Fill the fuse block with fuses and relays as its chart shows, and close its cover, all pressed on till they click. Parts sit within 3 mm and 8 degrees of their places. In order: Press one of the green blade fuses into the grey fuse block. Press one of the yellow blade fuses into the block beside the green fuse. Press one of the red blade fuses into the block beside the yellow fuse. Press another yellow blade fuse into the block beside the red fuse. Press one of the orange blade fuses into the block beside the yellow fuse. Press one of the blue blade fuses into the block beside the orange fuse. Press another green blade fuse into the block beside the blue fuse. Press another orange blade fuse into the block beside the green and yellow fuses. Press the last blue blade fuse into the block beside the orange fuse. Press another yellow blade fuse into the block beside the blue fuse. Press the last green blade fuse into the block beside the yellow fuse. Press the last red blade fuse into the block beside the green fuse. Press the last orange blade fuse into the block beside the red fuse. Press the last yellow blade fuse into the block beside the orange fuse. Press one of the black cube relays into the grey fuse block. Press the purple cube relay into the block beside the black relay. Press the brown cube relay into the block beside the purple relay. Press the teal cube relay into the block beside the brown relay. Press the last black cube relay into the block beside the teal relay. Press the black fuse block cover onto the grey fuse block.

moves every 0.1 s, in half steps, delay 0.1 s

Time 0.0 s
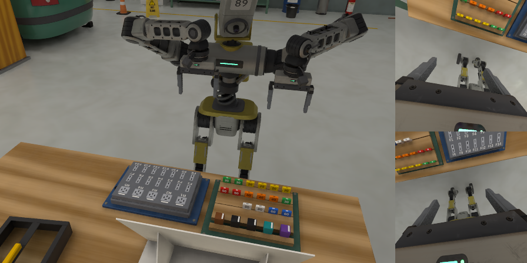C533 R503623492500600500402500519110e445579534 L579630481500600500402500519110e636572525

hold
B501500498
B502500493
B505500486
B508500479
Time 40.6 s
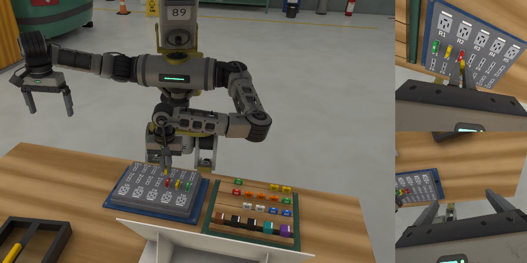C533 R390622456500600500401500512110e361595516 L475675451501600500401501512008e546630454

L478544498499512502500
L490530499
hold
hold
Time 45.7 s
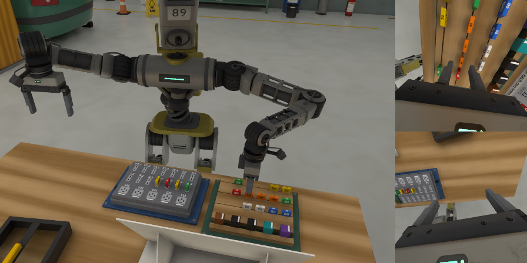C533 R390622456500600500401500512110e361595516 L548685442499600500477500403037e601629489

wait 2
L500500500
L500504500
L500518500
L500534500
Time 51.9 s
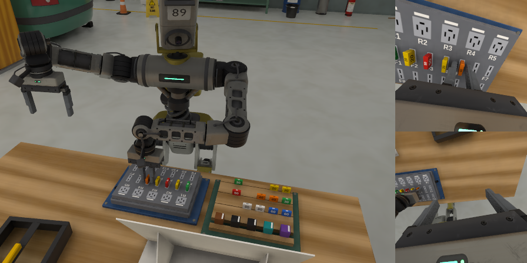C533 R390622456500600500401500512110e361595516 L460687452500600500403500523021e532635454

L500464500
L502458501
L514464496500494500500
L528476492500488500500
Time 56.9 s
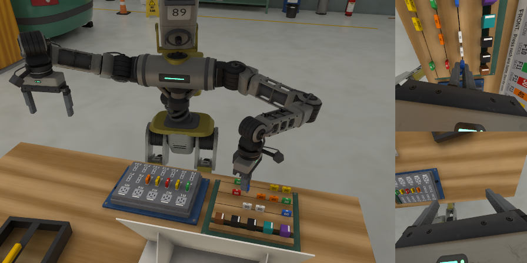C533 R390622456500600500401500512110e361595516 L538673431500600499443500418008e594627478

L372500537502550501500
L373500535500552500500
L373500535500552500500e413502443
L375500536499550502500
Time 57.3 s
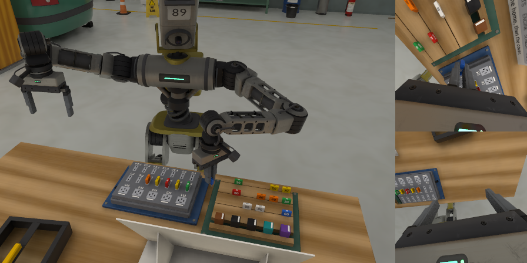C533 R390622456500600500401500512110e361595516 L510673438501600500416500445008e579629465

L375500536499550502500
L373500535500550500500
L373500535500550500500
L375500534499550502500
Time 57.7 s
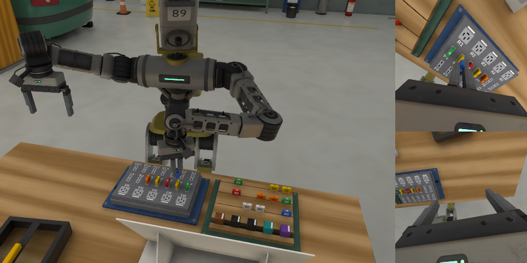C533 R390622456500600500401500512110e361596516 L483673446501600500402501480008e556629455

L386502533499546502500
L400506528500540500500e404492500
L418516522499532502500e425494505
L439528515499524502500e443508508
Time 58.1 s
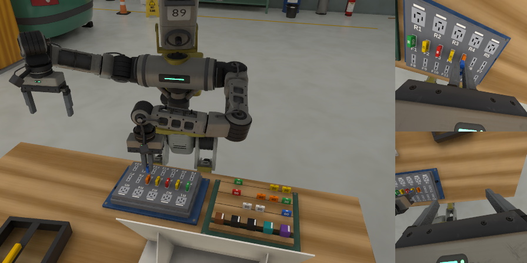C533 R390622456500600500401500512110e361595516 L459674452501600500401501512008e532629453

L462540509499514502500e464520508
L479544506502508501500
L491528503500504500500
L498510501
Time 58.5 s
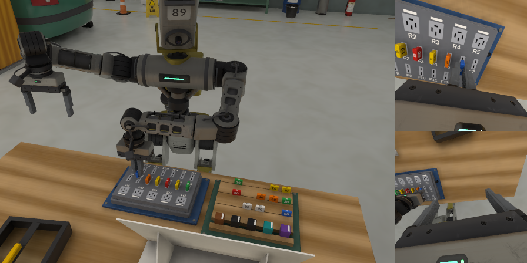C533 R390622456500600500401500512110e361595516 L452682454500600500403500522008e524631455

hold
hold
hold
L500504500
L501508498
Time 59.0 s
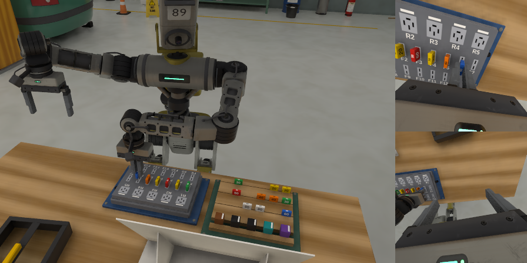C533 R390622456500600500401500512110e361595516 L452683454500600500403500523008e523632455

L501510498
L500510500
L500510500
L500512500500500500500
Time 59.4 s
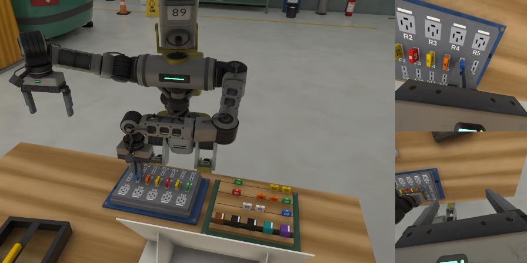C533 R390622456500600500401500512110e361595516 L451684454500600500403500523008e523633455

L501514498
L501516498
L501518498
L500520500
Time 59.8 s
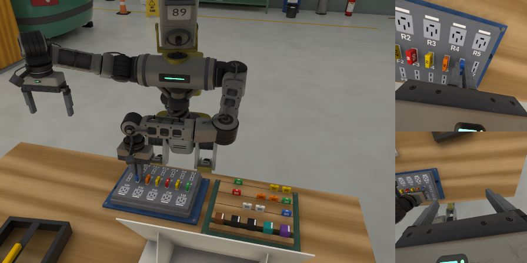C533 R390622457500600500401500512110e361595516 L451686454500600500403500523008e523634455

L500524500
L501524498
hold
hold
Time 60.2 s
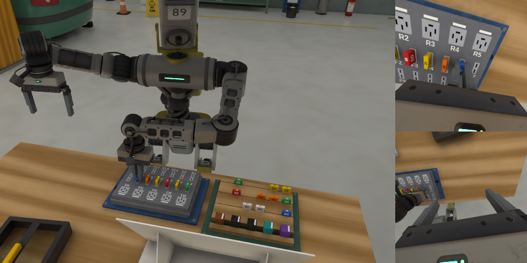C533 R390622457500600500401500512110e361595516 L451687454500600500403500523008e523634455

hold
L502510501
L502502501500500500513
L502500501
hold
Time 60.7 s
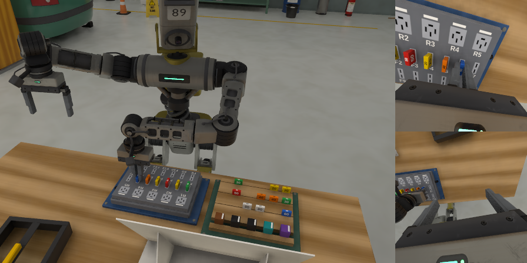C533 R390623456500600500401500512110e361595516 L452687454500600500403500523020e524635455

L500500500
L498498499
L498490499
L500478500
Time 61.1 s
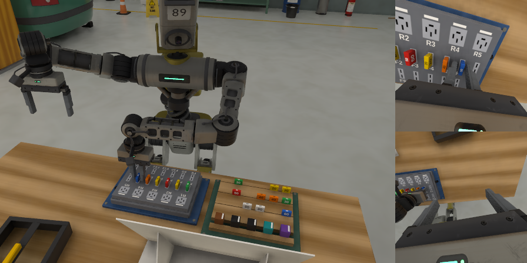C533 R390622456500600500401500512110e361595516 L452687454500600500403500523021e524635455

L500466500
L502458499500498500500
L515464500500492500500
L531478501500484500500
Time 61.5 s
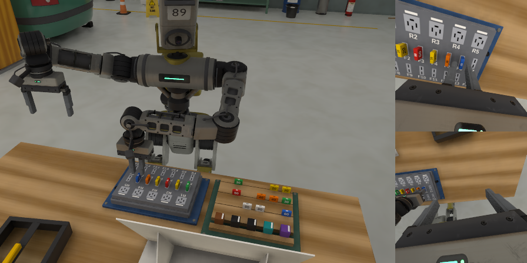C533 R390622456500600500401500512110e361595516 L452679454500600500402500521021e524631455

L558488503500472500500e555494491
L581490501500458500516
L606494502500446500500
L624498504502438501500
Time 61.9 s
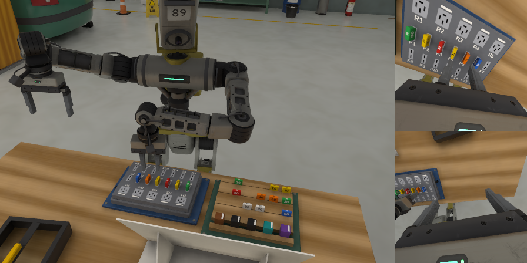C533 R390622456500600500401500512110e361596516 L466676455499600499400499497037e535630453

L632500504502434499500
L634502505502432499500
L632502504501432498500e630498547
L632502504501434498500e628488559
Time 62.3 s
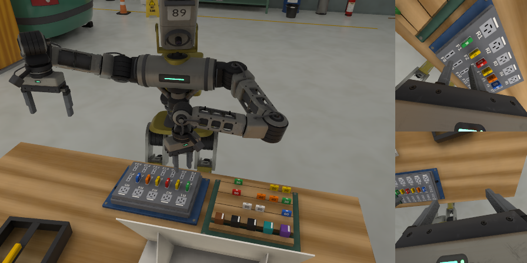C533 R390622456500600500401500512110e361595516 L494676456499600500413499450037e562633458

L632500504501434498500e624490575
L630500504502434501500e615488589
L620504503500438500500
L605508504501446498500
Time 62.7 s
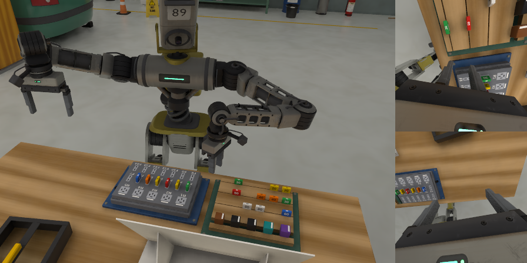C533 R390622456500600500401500512110e361595516 L522676457499600500447499415037e588630473

L584516504501458498500
L562528502500468500500
L540540499500480500500
L523546499501488498500
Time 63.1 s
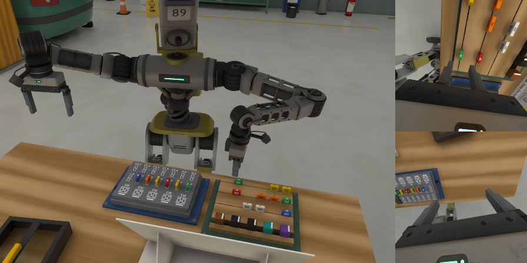C533 R390622457500600500401500512110e361596516 L539681457500600499474499403037e602628490

L510530501
L504510501
hold
hold
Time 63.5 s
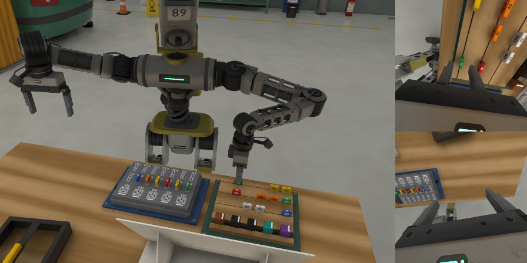C533 R390622456500600500401500512110e361596516 L541686457500600500478500403037e603629493

L498518499
L498536499
L500538500
L500526500500500500463
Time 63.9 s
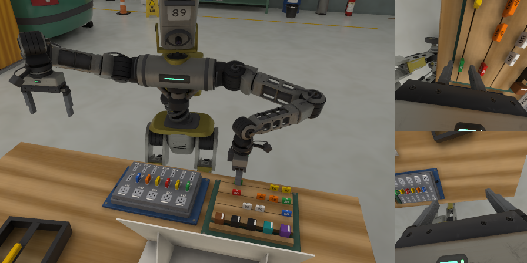C533 R390622456500600500401500512110e361596516 L541691457500600500477500403037e603630493

L500514500
hold
L500502500
L500500500
L500488500
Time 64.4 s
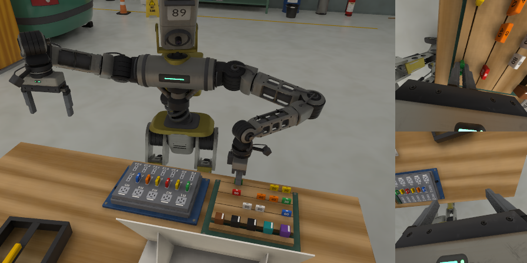C533 R390622457500600500401500512110e361595516 L540693457500600500477500403008e603631493

L500472500
L500454500
L498440499
L487438500502506501500
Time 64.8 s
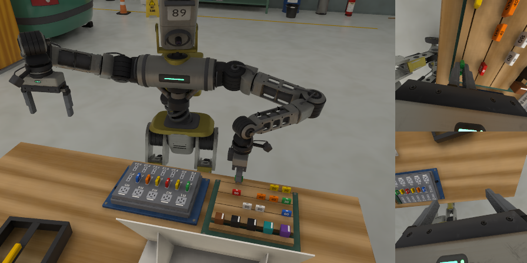C533 R390622456500600500401500512110e361596516 L540687457500600500477500403008e603630493

L471444500502514501500
L446456499500526500500e468494447
L423470498500536500500
L400482499500546500500
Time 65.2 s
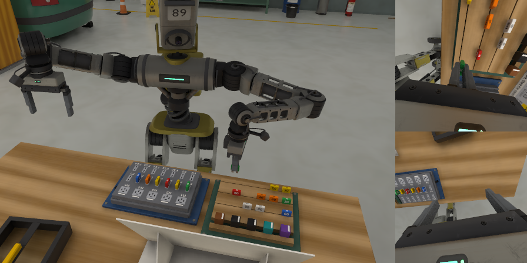C533 R390622456500600500401500512110e361595516 L534676457500600500467500405008e600628486

L383492500500554500500
L375496498500558500500
L373500500499558502500
L375500500499556502500
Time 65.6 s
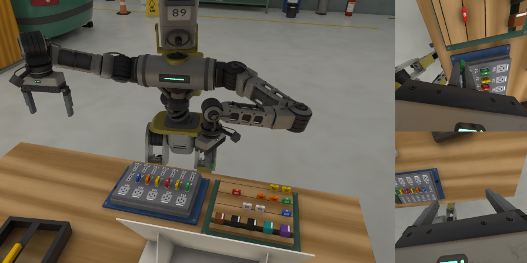C533 R390622456500600500401500512110e361595516 L510673457501600500434501424008e580631467

L375500500499556502500e382494448
L375500500499558502500e380488460
L375500498499558502500e374492473
L375500498499558502500
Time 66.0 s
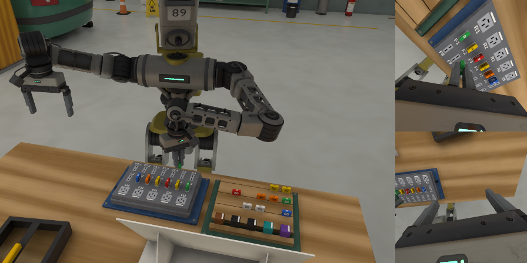C533 R390622456500600500401500512110e361595516 L483673457500600500409500458008e554630455

L377500499499556502500
L385502499498552501500
L400508499499546502500
L421518497499538502500
